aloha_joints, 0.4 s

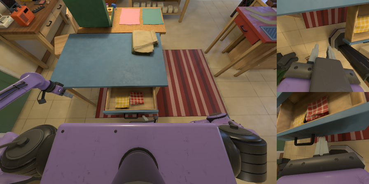R joints 24 41 68 116 -65 77 102, 222 -44 709, 65 37 -67, 16 -92 -36, 0. L joints 67 102 90 109 -60 -78 8, 352 488 882, 0 -17 -98, -30 -94 16, 29. Torso joints 794. Base. Head 0 66. Camera 109 0 1486, 41 0 -91, 0 -100 0
[1.168, 1.773, 1.566, 1.896, -1.053, -1.355, 0.136, 0.31, 0.420, 0.722, 1.179, 2.027, -1.133, 1.348, 1.780, 0.00, 0.794, 0.000, 0.000, 0.000, -0.001, 1.153]

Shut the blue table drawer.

[1.168, 1.773, 1.566, 1.895, -1.052, -1.355, 0.136, 0.31, 0.433, 0.722, 1.184, 2.024, -1.111, 1.336, 1.782, 0.01, 0.794, 0.000, 0.000, 0.000, -0.001, 1.153]
